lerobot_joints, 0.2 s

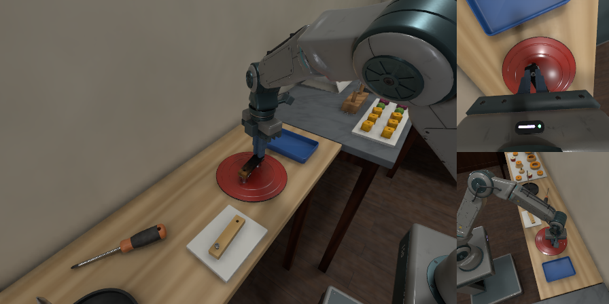R joints -24 42 -52 97 38 60 -110, 577 -108 63, 0 0 -100, -94 35 0, 10. Torso joints 482. Base. Camera 340 392 507, 44 -64 -63, -83 -55 -2
{"j1.pos": -23.5, "j2.pos": 42.2, "j3.pos": -51.6, "j4.pos": 97.2, "j5.pos": 37.7, "j6.pos": 59.7, "j7.pos": -110.3, "grip.pos": 9, "t1.pos": 482.0, "forward.pos": 0.0, "left.pos": 0.0, "turn_left.pos": 0.0}

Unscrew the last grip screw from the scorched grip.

{"j1.pos": -19.5, "j2.pos": 39.3, "j3.pos": -45.0, "j4.pos": 97.3, "j5.pos": 32.2, "j6.pos": 57.2, "j7.pos": -137.4, "grip.pos": 0, "t1.pos": 481.7, "forward.pos": 0.0, "left.pos": 0.0, "turn_left.pos": 0.0}
